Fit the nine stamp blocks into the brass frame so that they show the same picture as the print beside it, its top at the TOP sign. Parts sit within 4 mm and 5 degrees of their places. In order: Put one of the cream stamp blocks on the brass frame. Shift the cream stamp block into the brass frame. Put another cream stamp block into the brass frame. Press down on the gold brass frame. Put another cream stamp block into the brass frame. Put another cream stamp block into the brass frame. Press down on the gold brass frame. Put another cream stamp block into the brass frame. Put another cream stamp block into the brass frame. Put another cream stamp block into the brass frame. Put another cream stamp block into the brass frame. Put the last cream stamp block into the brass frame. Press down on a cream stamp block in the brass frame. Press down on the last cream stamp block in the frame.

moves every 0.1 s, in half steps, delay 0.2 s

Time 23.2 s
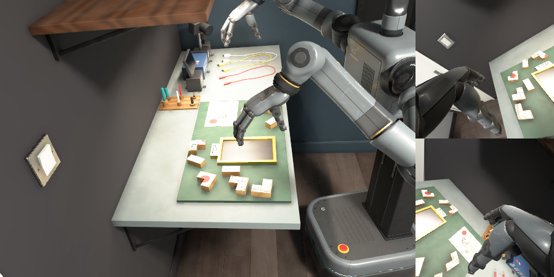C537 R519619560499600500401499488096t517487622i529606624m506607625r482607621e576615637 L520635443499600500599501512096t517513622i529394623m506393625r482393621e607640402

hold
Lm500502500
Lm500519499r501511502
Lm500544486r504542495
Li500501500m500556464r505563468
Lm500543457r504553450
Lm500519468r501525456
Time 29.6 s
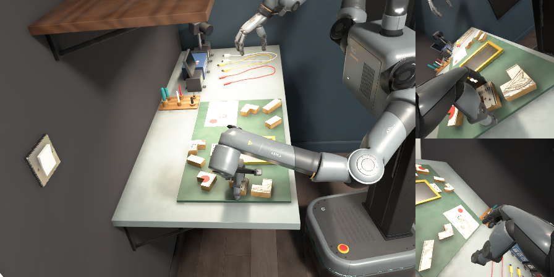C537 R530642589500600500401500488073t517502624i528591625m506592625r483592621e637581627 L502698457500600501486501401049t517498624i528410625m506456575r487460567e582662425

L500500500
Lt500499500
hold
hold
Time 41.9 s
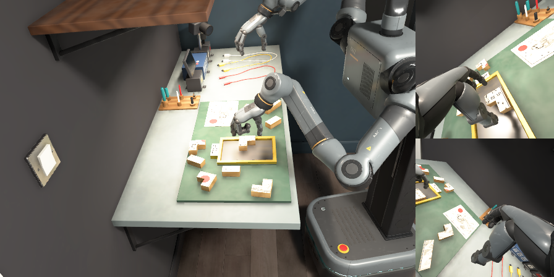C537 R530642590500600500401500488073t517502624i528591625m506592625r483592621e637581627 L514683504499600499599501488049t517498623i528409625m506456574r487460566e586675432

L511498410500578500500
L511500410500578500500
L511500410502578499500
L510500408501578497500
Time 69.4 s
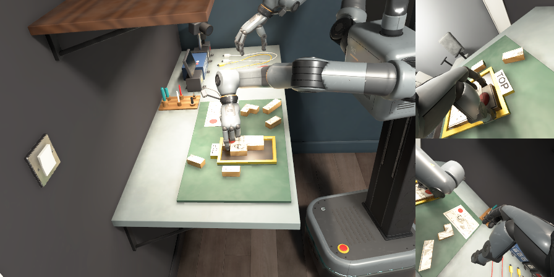C537 R530642589500600500401500488073t517502624i528591625m506592625r483592621e637581627 L498693511499600500495500600035t517489624i527420625m506455563r486457556e558618476

hold
Rt500497500i500504500m500490498r500496500
Rt500492500i501509500m500472487r502477494
Rt500488499i501512500m500457466r504454473
Rt500488498i501510499m500466459r503455457
Rm500481465r501473457
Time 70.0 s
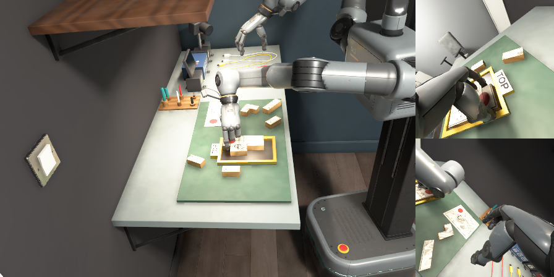C537 R530642589500600500401500488072t517497624i528598625m506572617r485577618e637581627 L498693511499600500495500600035t517489624i527420625m506455563r486457556e558618476

hold
Rr500499489
Rm500499497r500500494
R500500500500498500500t500504501i499491501m500500499r500501496 Lt502487499i499513499
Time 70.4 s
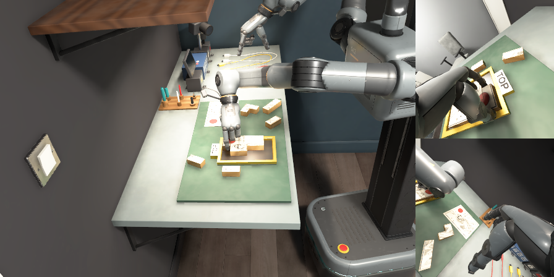C537 R530642589500600500401500488071t517487622i529605624m506544577r487540573e637581627 L498693511499600500495500600035t517489624i527420625m506455563r486457556e558618476

R499504498500496500500t500510502i498486501 L500500500t500498500i500502500
R498506496500492500500t500511502i499485501 L498498501t500501500i500499500
R498506496500490500500t500512501i499488500 Lt500502500i500499500
R496512493500482500500t500511500i499488500e484526530 Lt500502500i500499500
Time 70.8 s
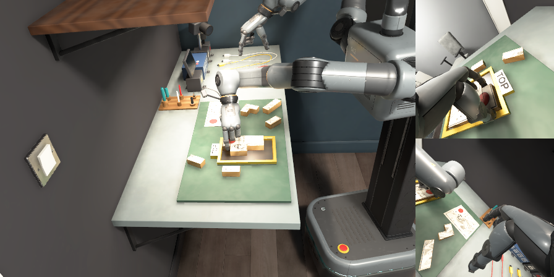C537 R530643589500600500401500486059t517493623i528594625m506544575r487540567e636581628 L498693511499600500495500600036t517490624i527418625m506455563r486457556e558618476

R491528482500458500500t500510500i499489500e464544554 Lt500502500i500498500
R487542473500436500500t500510500i500495500e444552559 L500498500t500506500i500494500m500501503r500501503
R483550470500426500500t500510500i500495500e432552552 L500498500t500505500m500500506r500502506
R482552469500424500500t500509500i500496500 L499494498t500503500m500500506r500503507
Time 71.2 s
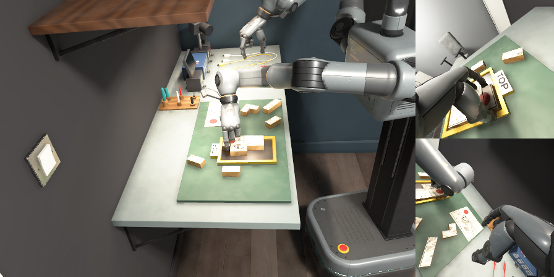C537 R529647586500600500407500462039t517507624i527580625m506544575r487540567e629589637 L498693511499600500495500600040t517492624i527416625m506455564r486457556e558618477

R484550468498422501500t500502500i499493499m500500499r500500499 L499484498i500499500m500500506r500501506
R486550467498422501500t500497500i500499500m500500499 L501464497m500500505r500500505
R487552469500420500500t500501500m500500499 L506430490500504500500m500501505r500500503e509450482
R485550470500422500500t500506499i499495499 L516404474500516500500e522412462
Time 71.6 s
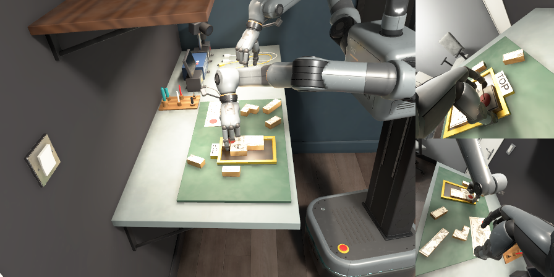C537 R525658579500600500443500418028t517515624i526574625m506544575r487541567e610604646 L498691511499600500495500600046t517496624i527411625m506456571r487460564e559616476

R486548467500424500500t500501500i500501500m500500501r500500501 L536392442500532500500e539390420
R488548466501424502500t500502500i500501500 L553390413499544498500e559392381
R487548464501422502500 L565388396501552497500e583408358
R485548465500422500500 L570390389501558497500e606430349
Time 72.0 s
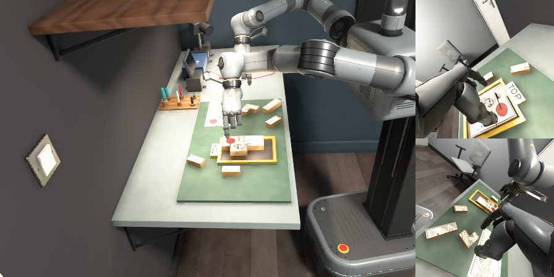C537 R522669573501600500499500400026t517516624i526573625m506544575r487540567e589623646 L503670503498600500512500599045t517496624i527411625m506457575r487460566e567594459

R484552468500422500500 L571398387499560498500
R487550469498426501500e427548443 L570416389499560498500
R488548472500438500500e439526445 L570450389499560498500
R492540479501456502500e460518460 L568478395500556500500
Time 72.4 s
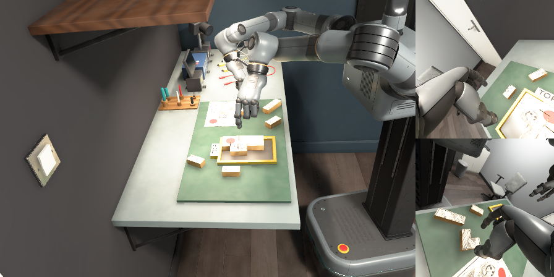C537 R518681566500600500555499416026t517517624i526575625m506544575r487540567e570638634 L518647479499600500553500585045t517496624i527411625m506457575r487460566e594585426

R496524491501476502500 L557492413500546500500
R499510498 L546498430499536498500
R499506503 L539498438499532498500
L531498449499524498500e580534480
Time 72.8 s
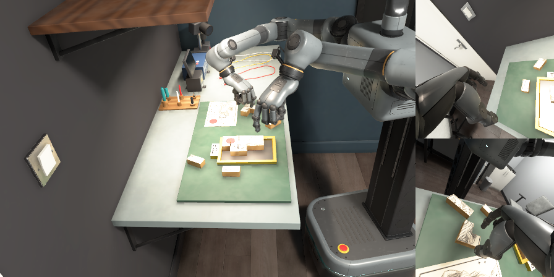C537 R517688562500600500576500435026t517517624i526575625m506544575r487540567e565641628 L532642458499600501581501558045t517496624i527411625m506457575r487460566e621597407

R500500500500500500500 L521498465499516498500e553516494
R500500500 L515498477500514500500e534522496
L513500480500512500500
L511502481499510498500
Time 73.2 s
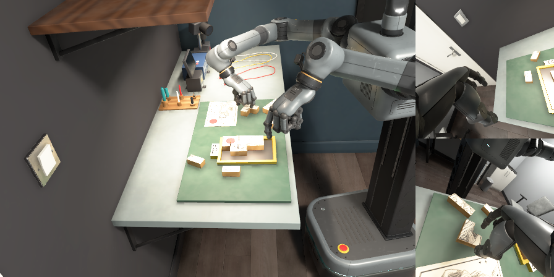C537 R517688562500600500576500435026t517517624i526575625m506544575r487540567e565641628 L538642448500600500590500543045t517496624i527411625m506457575r487460566e635604403

L513502480499510498500e513546491
L513498480500510500500e512554492
L513498480500510500500e514552493
L512500479500510500500e510550497
